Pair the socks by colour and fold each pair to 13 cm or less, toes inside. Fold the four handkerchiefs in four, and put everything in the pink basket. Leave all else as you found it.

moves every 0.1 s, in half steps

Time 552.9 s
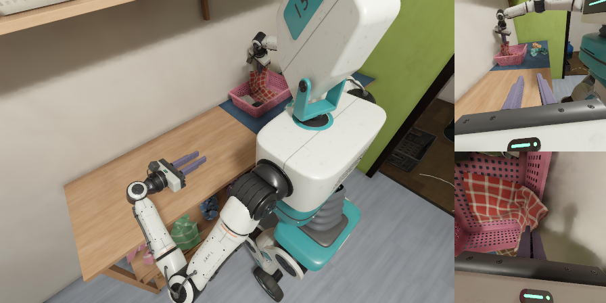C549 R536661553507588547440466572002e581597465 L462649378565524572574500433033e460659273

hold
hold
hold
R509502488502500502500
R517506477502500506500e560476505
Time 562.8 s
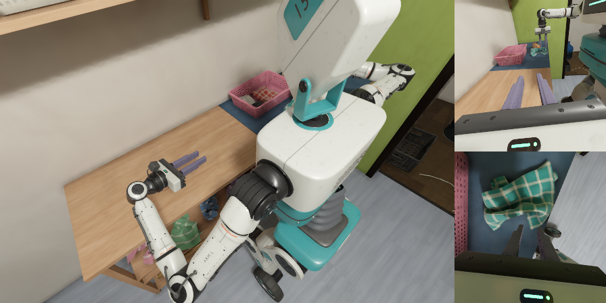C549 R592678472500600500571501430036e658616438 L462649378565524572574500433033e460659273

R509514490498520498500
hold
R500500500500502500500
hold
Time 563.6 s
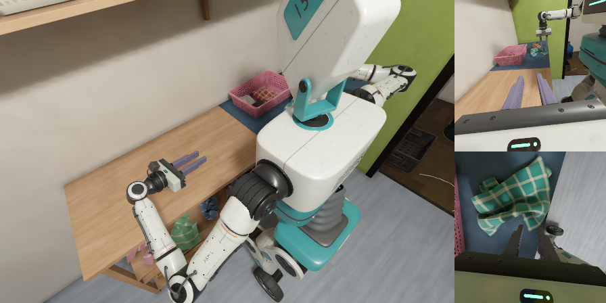C549 R593682471500600500566500425036e659617436 L462649378565524572574500433033e460659273

R508540498
R504534500
R502528500
R500520500
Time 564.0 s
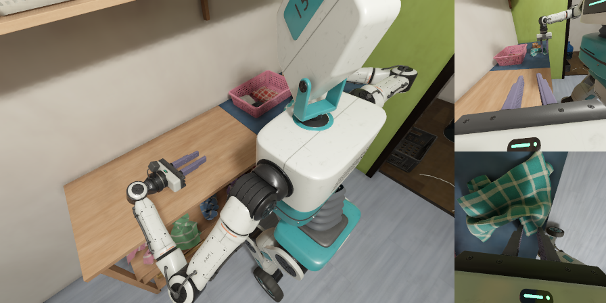C549 R594689471500600500566500425036e660617435 L462649378565524572574500433033e460659273

R500514500
R500510500
hold
R500502500
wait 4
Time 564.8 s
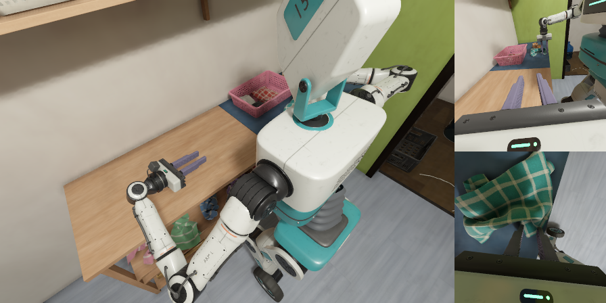C549 R594691471500600500566500425033e660617435 L462649378565524572574500433033e460659273

R500502500500498500493
hold
hold
R500502500500500500504
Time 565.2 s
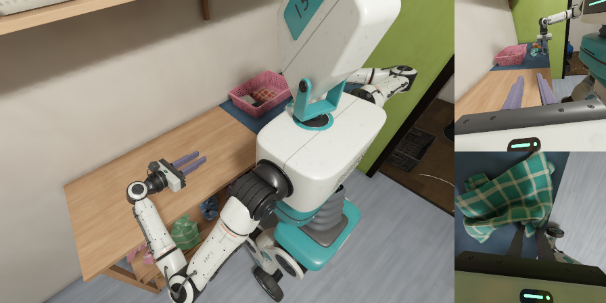C549 R594691471500600500567500426026e660617435 L462649378565524572574500433033e460659273

hold
hold
R500502500500500500495
hold
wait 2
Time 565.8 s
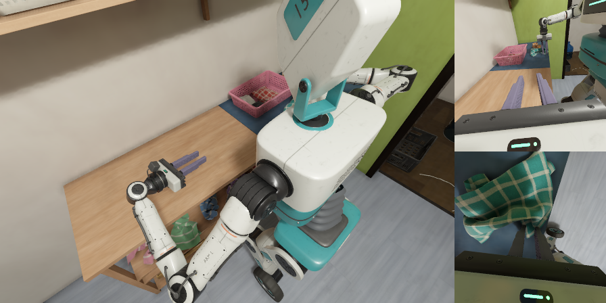C549 R594691471500600500567500426022e660617436 L462649378565524572574500433033e460659273

hold
hold
R500502500500500500494
hold
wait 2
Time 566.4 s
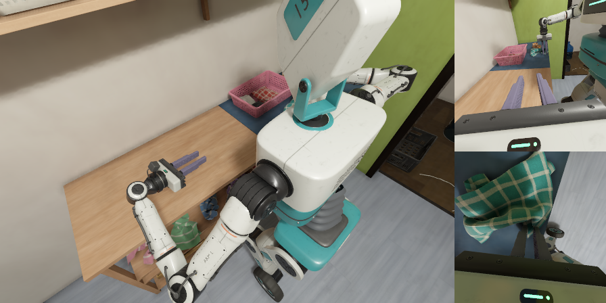C549 R594691471501600500567500426017e660617436 L462649378565524572574500433033e460659273

R500502500500500502495
hold
hold
hold
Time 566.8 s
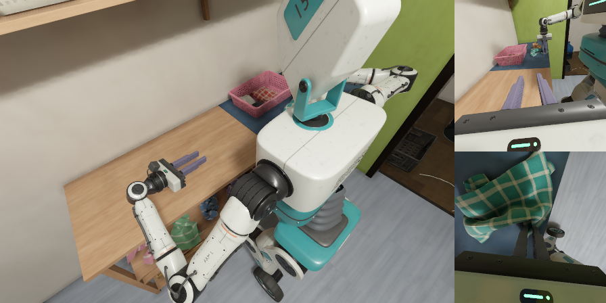C549 R594691471500600500567500426012e660617435 L462649378565524572574500433033e460659273

R500502500500500500494
R500502500500500500494
R500502500500500500495
hold
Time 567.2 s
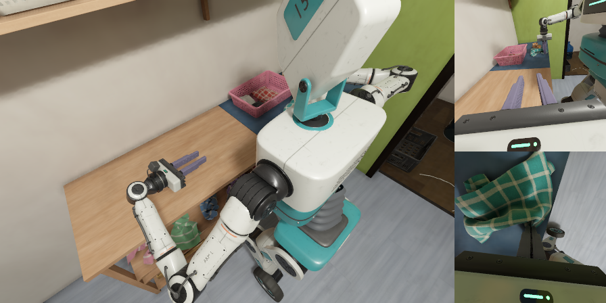C549 R594691471500600501567501425002e660617435 L462649378565524572574500433033e460659273

hold
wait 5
R500492500
R500480500
R498468502
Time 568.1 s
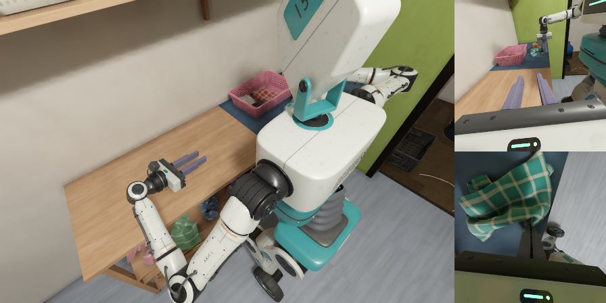C549 R594688471500600501567501425002e660617435 L462649378565524572574500433033e460659273

R498462502
R498456502
R498452504
R496444504500498500500
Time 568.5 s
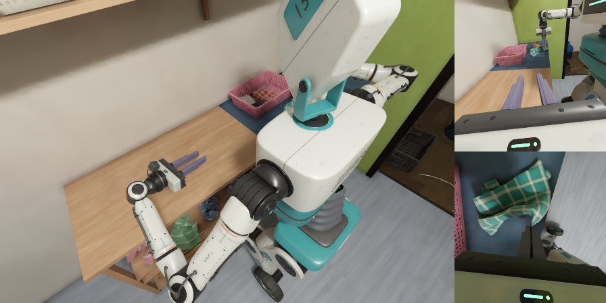C549 R593678471500600501567501426002e660617436 L462649378565524572574500433033e460659273

R496436504502496500500
R494424506502496502500
R492416508502496502500
R490410507502496502500
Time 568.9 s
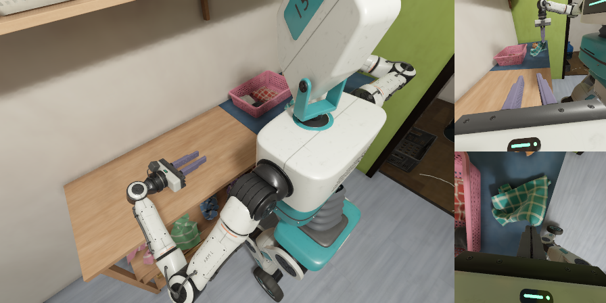C549 R592660473498600503569503428002e658614438 L462649378565524572574500433033e460659273

R490406507502496500500
R490408507504496502500
R490418505504494502500
R494446504
